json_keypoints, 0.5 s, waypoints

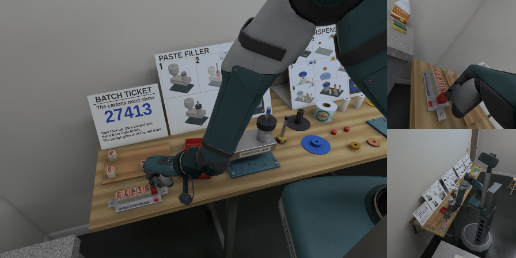R 214 512 50, 5 34 -94, 38 86 33, 0, tips 21 44 80, 17 47 124, 6 44 75. Camera -148 335 576, 75 10 -66, 6 -100 -7
{"arm": {"points": [207.6, 472.0, 162.8, 209.7, 503.8, 46.6, 217.3, 521.1, 53.2], "thumb": [21.2, 43.7, 80.3], "index": [17.3, 47.0, 124.1], "middle": [5.9, 43.7, 74.6]}}

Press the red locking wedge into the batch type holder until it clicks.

{"arm": {"points": [209.5, 474.9, 174.0, 210.1, 502.0, 56.6, 217.8, 519.6, 62.4], "thumb": [21.5, 44.5, 80.5], "index": [16.3, 54.9, 125.8], "middle": [5.9, 43.7, 74.5]}}
